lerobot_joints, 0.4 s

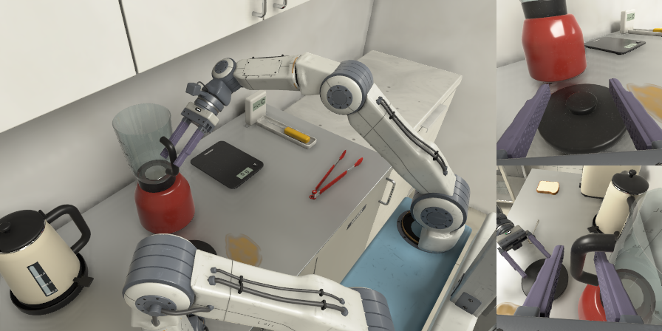R joints -12 43 62 60 72 83, 808 131 293, 0 84 -54, 100 0 0, 38. L joints 40 57 130 101 84 -7, 692 220 76, 76 -64 -12, -64 -77 0, 75. Torso joints 750. Camera 237 493 832, 50 -56 -66, -75 -66 -1
{"right_j1.pos": -11.9, "right_j2.pos": 42.9, "right_j3.pos": 62.3, "right_j4.pos": 59.9, "right_j5.pos": 72.1, "right_j6.pos": 83.1, "right_grip.pos": 48, "left_j1.pos": 39.8, "left_j2.pos": 56.9, "left_j3.pos": 129.7, "left_j4.pos": 101.0, "left_j5.pos": 84.1, "left_j6.pos": -6.6, "left_grip.pos": 94, "t1.pos": 750.3}

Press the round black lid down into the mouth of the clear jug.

{"right_j1.pos": -2.6, "right_j2.pos": 38.4, "right_j3.pos": 69.9, "right_j4.pos": 59.1, "right_j5.pos": 78.3, "right_j6.pos": 75.5, "right_grip.pos": 48, "left_j1.pos": 33.2, "left_j2.pos": 62.9, "left_j3.pos": 124.9, "left_j4.pos": 107.6, "left_j5.pos": 85.2, "left_j6.pos": -7.5, "left_grip.pos": 94, "t1.pos": 750.2}
